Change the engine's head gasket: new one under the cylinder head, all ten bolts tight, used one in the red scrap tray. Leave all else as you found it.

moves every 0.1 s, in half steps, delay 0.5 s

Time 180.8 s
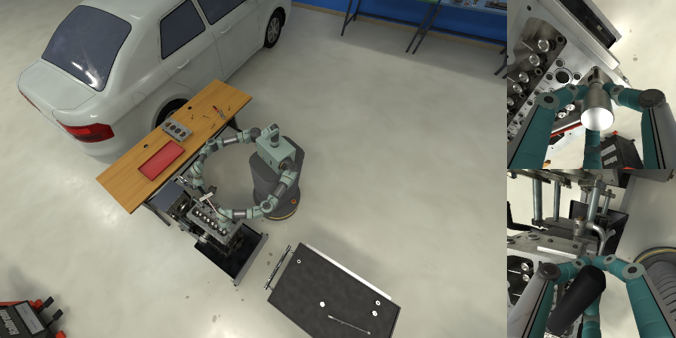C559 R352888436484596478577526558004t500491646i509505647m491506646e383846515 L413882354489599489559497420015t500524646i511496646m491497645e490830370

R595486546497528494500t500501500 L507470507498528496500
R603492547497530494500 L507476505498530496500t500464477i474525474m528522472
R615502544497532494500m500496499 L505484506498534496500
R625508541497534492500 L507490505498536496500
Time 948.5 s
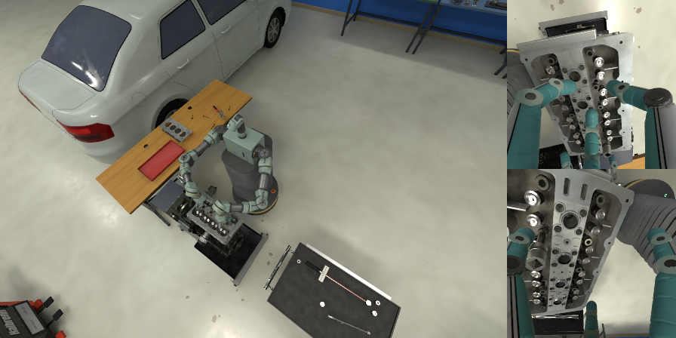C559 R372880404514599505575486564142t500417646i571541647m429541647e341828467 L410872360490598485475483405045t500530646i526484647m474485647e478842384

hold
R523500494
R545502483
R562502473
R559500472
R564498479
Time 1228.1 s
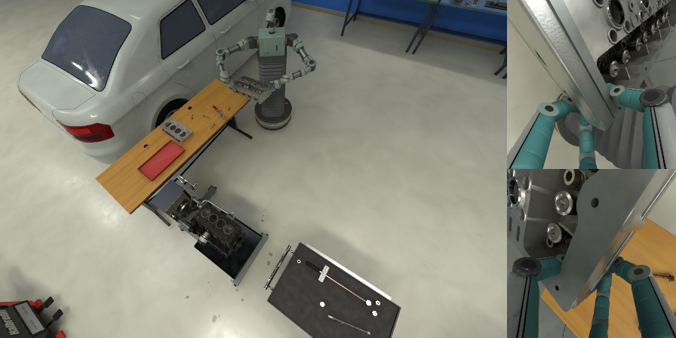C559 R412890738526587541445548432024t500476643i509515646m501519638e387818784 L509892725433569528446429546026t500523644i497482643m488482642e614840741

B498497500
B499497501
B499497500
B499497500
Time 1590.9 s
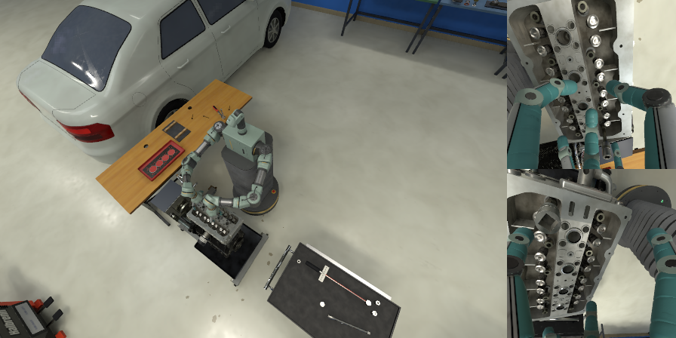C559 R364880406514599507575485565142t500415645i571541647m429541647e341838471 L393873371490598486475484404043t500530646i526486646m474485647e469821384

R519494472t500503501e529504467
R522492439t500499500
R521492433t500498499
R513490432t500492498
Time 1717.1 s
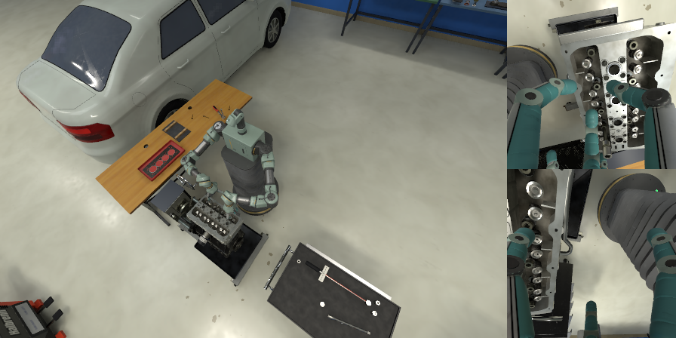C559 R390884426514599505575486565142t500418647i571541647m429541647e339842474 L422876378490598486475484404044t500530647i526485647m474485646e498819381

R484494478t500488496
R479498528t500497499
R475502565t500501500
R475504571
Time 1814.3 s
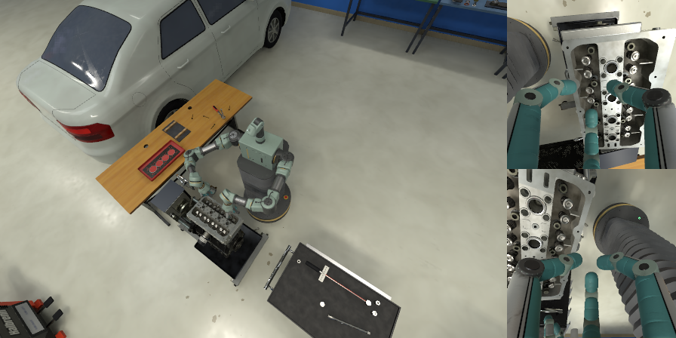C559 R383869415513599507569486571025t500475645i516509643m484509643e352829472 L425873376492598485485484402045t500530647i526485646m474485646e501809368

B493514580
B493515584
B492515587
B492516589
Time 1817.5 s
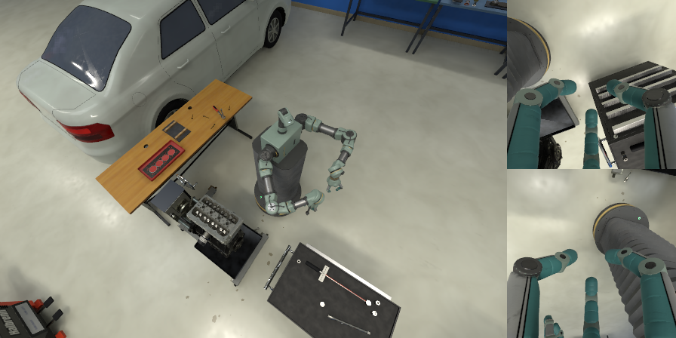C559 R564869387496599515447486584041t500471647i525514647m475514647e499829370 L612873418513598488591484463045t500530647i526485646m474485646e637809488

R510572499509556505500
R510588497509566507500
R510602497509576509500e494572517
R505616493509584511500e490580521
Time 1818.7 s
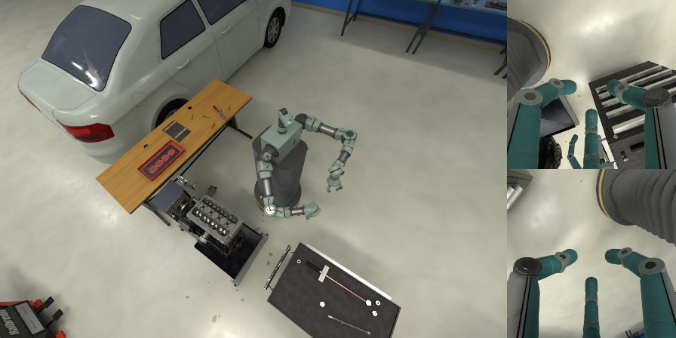C559 R567909384505596527542474587041t500471647i525514647m475514647e493856377 L612873418513598488591484462045t500530647i526485646m474485646e637809488

R380686507488604519500e435576567
R363680514486598520500
R347668522484592518500
R336654531482584516500
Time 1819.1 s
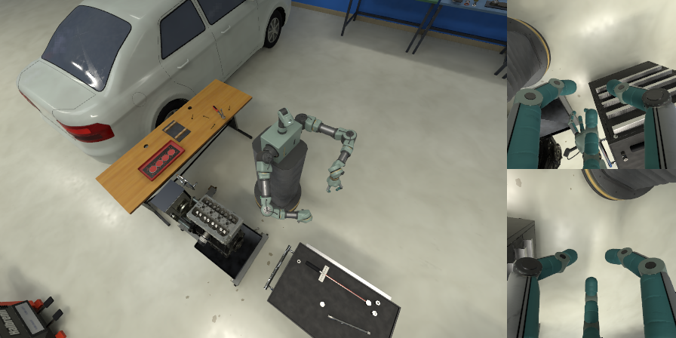C559 R559941383509597523589482542041t500471647i525514647m475514647e485871385 L612873418513598488591484462045t500530647i526485646m474485646e637809488

R329638538481578514500
R324620547481570512500
R324604551483562510500
R329586558485552508500
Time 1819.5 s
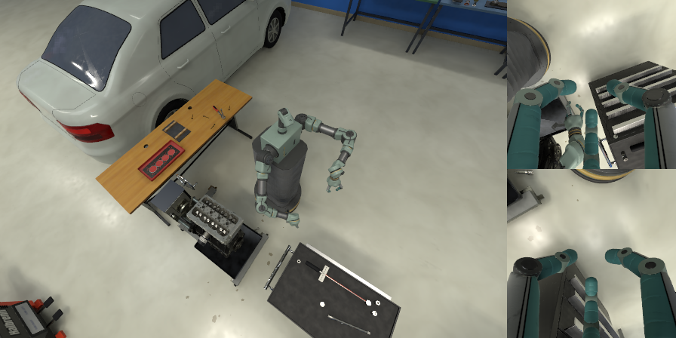C559 R542970383508599514599493490041t500471647i525514647m475514647e476881394 L612873418513598488591484462045t500530647i526485646m474485646e637809488

R337570561486546505500e436512563
R348554564488540505500e442506558
R360542561490534505500e447502552
R373530559492528505500e453500547
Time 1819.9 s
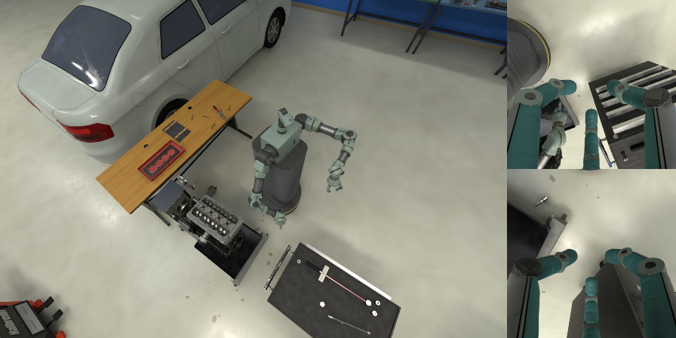C559 R509998389501600500581499441041t500471647i525514647m475514647e460890410 L612873418513598488591484463045t500530647i526485646m474485646e637809488

R391522556494524503500e458498541
R408514548496518502500e465496534
R428508538496514500500e475496527
R447504530498510500500
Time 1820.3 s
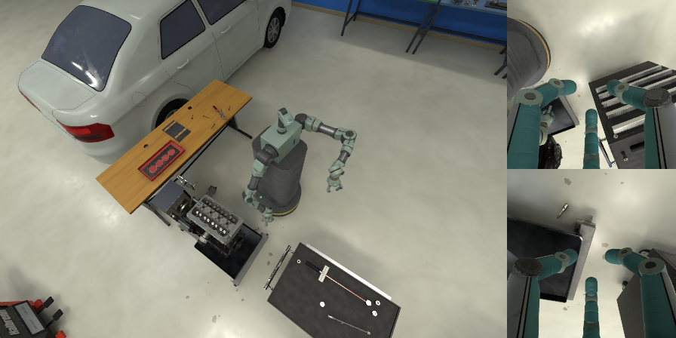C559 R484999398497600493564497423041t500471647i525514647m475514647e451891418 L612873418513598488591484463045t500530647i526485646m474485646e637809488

R466502522
hold
hold
hold
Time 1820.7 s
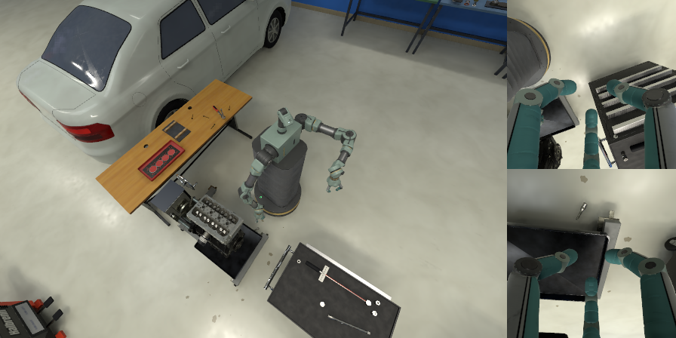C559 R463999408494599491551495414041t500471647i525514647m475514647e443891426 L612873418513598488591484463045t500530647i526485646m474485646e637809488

hold
hold
R500496500
R500496498
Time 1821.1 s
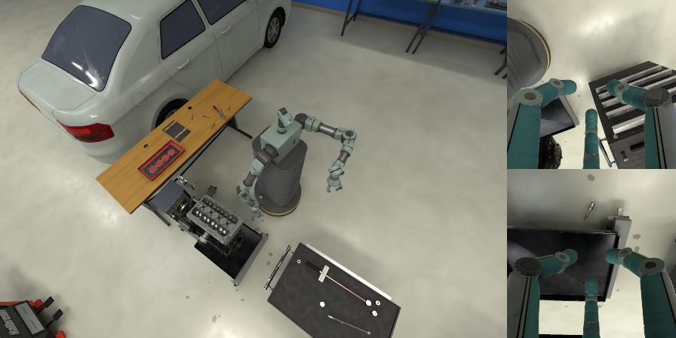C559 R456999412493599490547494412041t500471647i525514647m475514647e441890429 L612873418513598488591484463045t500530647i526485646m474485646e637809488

hold
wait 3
R500500502 L500500504
R500506502e502510498 L500506504e500512498
R502514502e502518498 L500514504e500520498
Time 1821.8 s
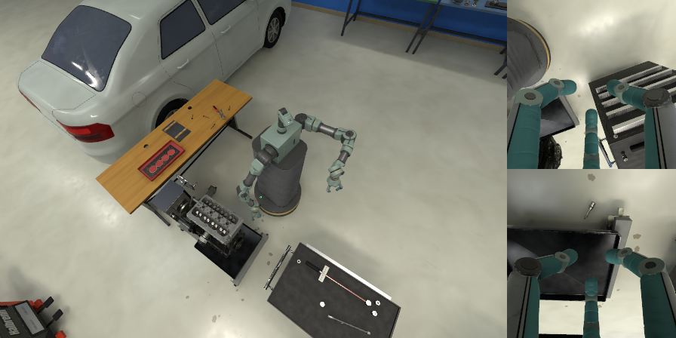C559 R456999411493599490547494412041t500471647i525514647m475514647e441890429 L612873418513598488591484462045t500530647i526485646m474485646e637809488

R500524502e500528496 L498524504e498530498
R500530502e500534496 L498530502e498536498
R498538500e500542498 L500538502e498542498
R500544500e502548498 L500546502e500550498
R500552502500502500500e506556499 L500552504e500556498
R500558502e512560501 L500558504e500562498
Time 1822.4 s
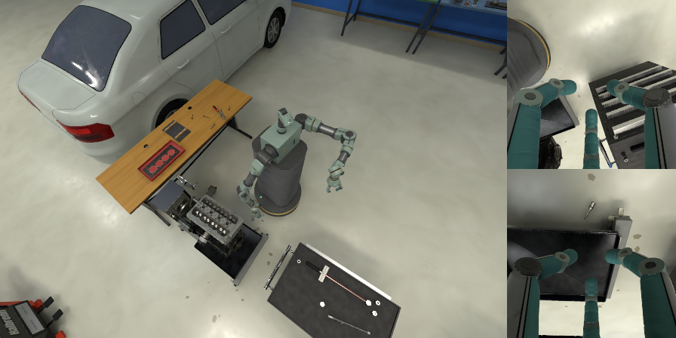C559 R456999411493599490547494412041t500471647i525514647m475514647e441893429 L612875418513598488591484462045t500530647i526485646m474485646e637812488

R500558502e512560501 L500556504e500560498
R500552500e506554499 L500552502e500556498
R500548500e502552498 L500548502e498552498
R500546500e500550498 L498548502e498552498
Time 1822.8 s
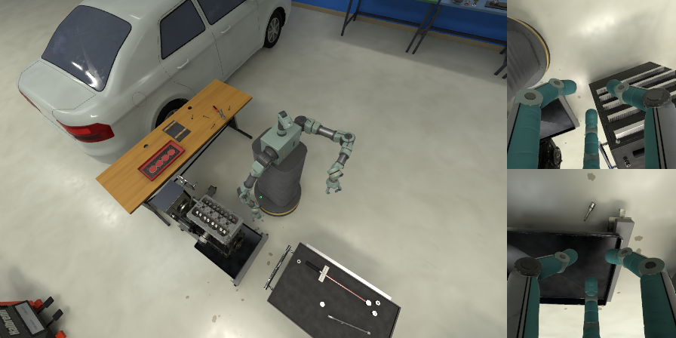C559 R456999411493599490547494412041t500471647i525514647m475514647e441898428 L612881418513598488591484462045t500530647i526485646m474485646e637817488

R500548500e502552498 L498548504e500552498
R500548502e502552500 L498548502e500554498
R500546502e500550498 L500546502e500552498
R500548502e502550500 L500548502e500552498
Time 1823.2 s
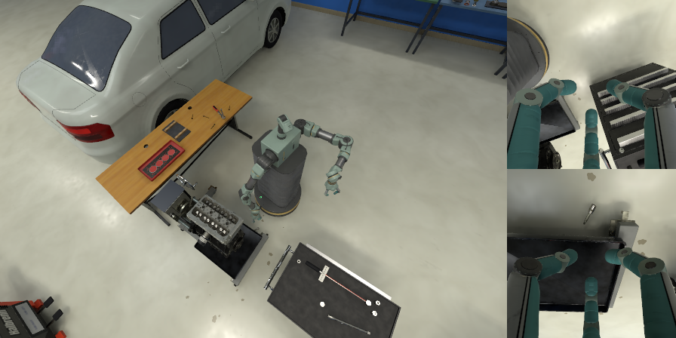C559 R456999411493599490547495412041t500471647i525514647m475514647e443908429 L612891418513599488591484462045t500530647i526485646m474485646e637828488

R500546500e500550498 L500546504e500550498
R500546502e500550498 L500546504e500550498
R500548502e502552498 L500548504e500552498
R500548502e502552498 L500548502e500554498
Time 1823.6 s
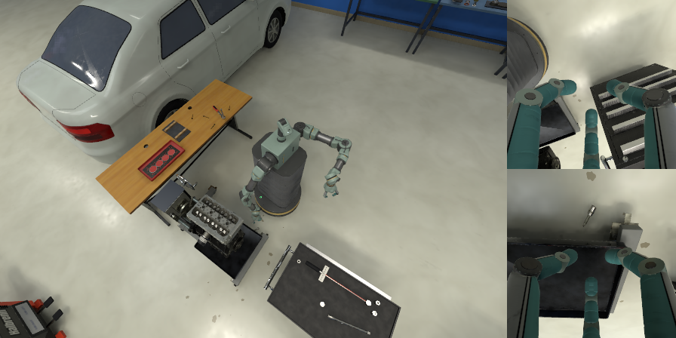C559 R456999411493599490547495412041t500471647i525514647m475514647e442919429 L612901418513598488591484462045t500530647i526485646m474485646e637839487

R500548500e502552498 L500548502e500554498
R500546500e498550498 L500546502e500552498
R498548500e500552500 L498550502e500554498
R500550502e502552500 L498550502e500554498
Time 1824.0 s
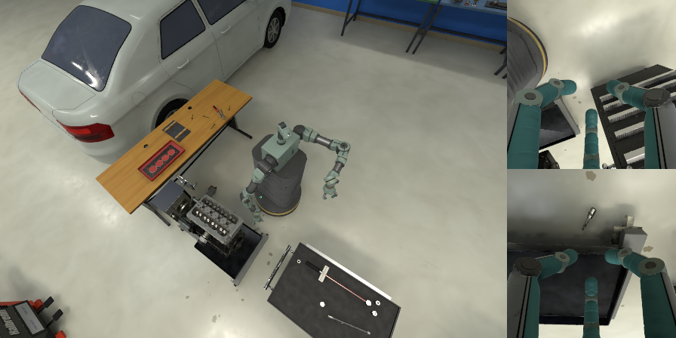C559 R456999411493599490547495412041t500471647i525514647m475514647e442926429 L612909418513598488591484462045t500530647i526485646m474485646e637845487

R500548502e502552500 L498550502e500554498
R500548502e502550498 L500548502e500552498
R500546500e500550498 L500546504e500552500
R500550500e504554500 L500550504e500554500
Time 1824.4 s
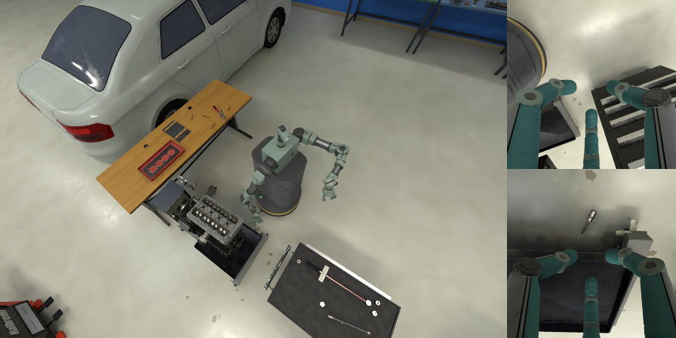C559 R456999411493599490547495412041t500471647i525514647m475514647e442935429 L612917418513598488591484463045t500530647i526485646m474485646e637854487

R500550500e502552500 L500550504e500554500
R500548502e502552500 L500548502e500554498
R500546500e500550498 L500546502e500552498
R500548500e502552498 L500548502e500552498
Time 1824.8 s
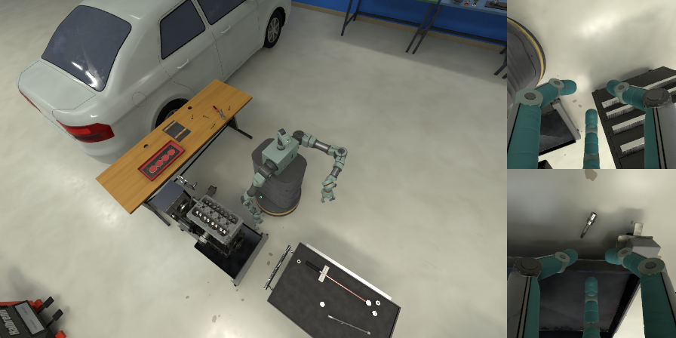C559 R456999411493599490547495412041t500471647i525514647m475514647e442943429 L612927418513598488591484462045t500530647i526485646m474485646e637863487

R500548500e500552498 L500548502e500552498
R500550502e500552498 L500550502e500554498
R500548502e498552498 L498548502e500554498
R500552502e502556500 L498552502e500558498
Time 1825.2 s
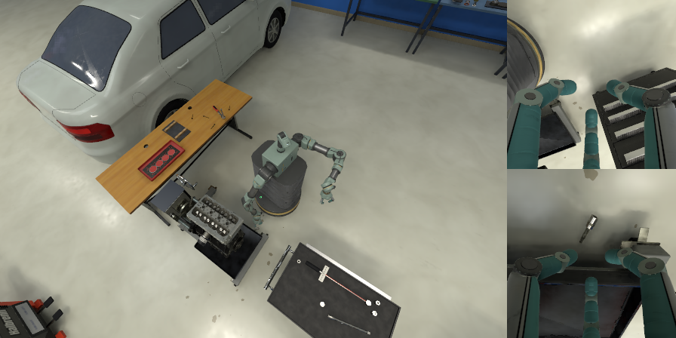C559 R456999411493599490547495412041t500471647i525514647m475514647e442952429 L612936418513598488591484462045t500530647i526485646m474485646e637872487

R500550500e502554500 L498552502e500556498
R500548500e502552500 L500550502e500554498
R500546500e502550498 L500548502e500552498
R500546500e502550500 L500546502e500550500
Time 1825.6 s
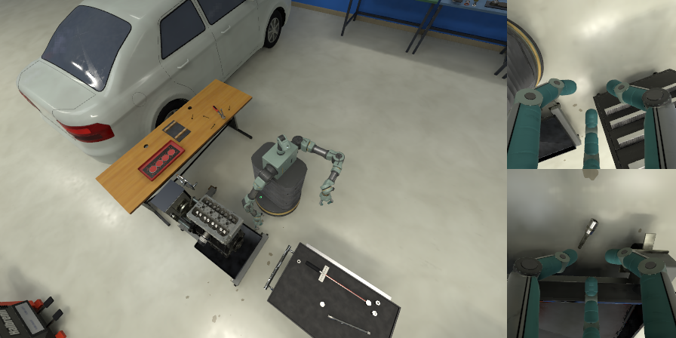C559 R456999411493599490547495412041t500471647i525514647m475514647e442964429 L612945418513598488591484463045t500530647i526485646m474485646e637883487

R500546500e502550500 L500546502e500550500
R500546500e500550500 L500544502e500550500
R500548502e500550498 L500546502e500552500
R500546502e498550498 L500546502e500552500
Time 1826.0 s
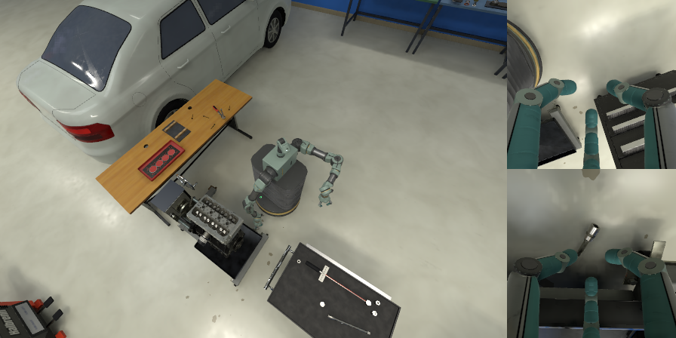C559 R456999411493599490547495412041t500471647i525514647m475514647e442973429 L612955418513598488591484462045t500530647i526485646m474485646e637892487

R500542500e494546497 L500542502e500548500
R500534500e490540497 L500534502e498542500
R500526500e492532497 L500526502e500534500
R500518500e496522498 L500518502
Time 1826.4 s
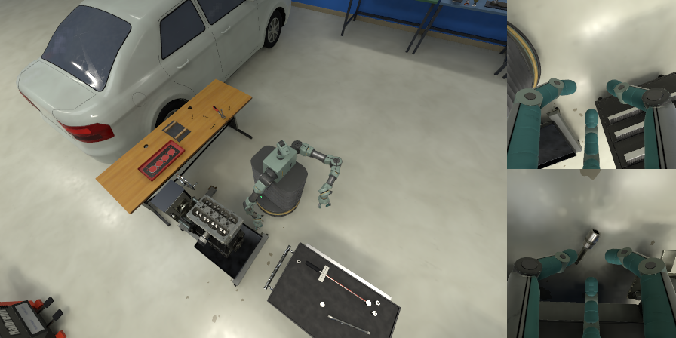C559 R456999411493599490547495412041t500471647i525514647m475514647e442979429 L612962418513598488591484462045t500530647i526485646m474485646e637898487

R498510500e500514500 L500510502
Re502506500
R500500502
hold
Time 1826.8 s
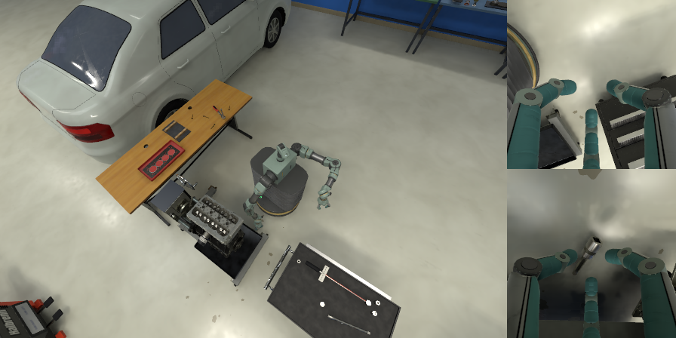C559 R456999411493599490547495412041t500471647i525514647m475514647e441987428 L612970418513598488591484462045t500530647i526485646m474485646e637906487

hold
hold
hold
R500504496502498500500t500494500i505503500m495503500
